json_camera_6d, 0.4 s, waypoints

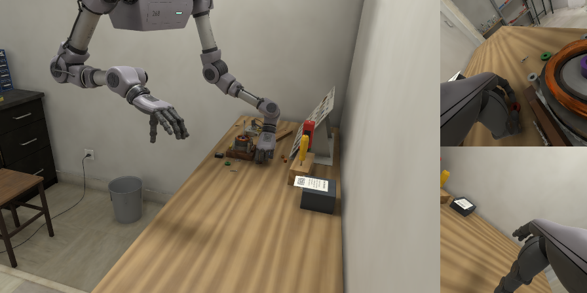R -153 -29 955, 22 96 16, 86 -12 -50, 96, tips 15 -12 123, 26 105 124, 5 106 125, -16 106 122, -40 102 103. L 181 72 1452, -3 91 42, 31 -39 87, 6, tips 15 -32 109, 22 -62 110, 5 -43 74, -11 -40 66, -27 -38 59. Base. Camera 658, 3 -91 -41
{"right": {"position": [-0.153, -0.029, 0.955], "rotation": [0.459, -0.244, 0.855, 0.861, -0.118, -0.495], "gripper": 0.096, "thumb": [0.015, -0.012, 0.123], "index": [0.026, 0.105, 0.124], "middle": [0.005, 0.106, 0.125], "ring": [-0.016, 0.106, 0.122], "little": [-0.040, 0.102, 0.103]}, "left": {"position": [0.181, 0.072, 1.452], "rotation": [-0.950, -0.154, 0.271, 0.310, -0.387, 0.868], "gripper": 0.006, "thumb": [0.015, -0.032, 0.109], "index": [0.022, -0.062, 0.110], "middle": [0.005, -0.043, 0.074], "ring": [-0.011, -0.040, 0.066], "little": [-0.027, -0.038, 0.059]}, "base": [0.000, 0.000, 0.000]}

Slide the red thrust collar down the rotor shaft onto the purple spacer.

{"right": {"position": [-0.153, -0.029, 0.955], "rotation": [0.459, -0.244, 0.855, 0.861, -0.118, -0.495], "gripper": 0.096, "thumb": [0.015, -0.012, 0.123], "index": [0.026, 0.105, 0.124], "middle": [0.005, 0.106, 0.125], "ring": [-0.016, 0.106, 0.122], "little": [-0.040, 0.102, 0.103]}, "left": {"position": [0.181, 0.074, 1.454], "rotation": [-0.950, -0.154, 0.271, 0.310, -0.387, 0.868], "gripper": 0.005, "thumb": [0.016, -0.031, 0.107], "index": [0.022, -0.058, 0.108], "middle": [0.005, -0.043, 0.070], "ring": [-0.011, -0.040, 0.062], "little": [-0.027, -0.038, 0.056]}, "base": [0.000, 0.000, 0.000]}
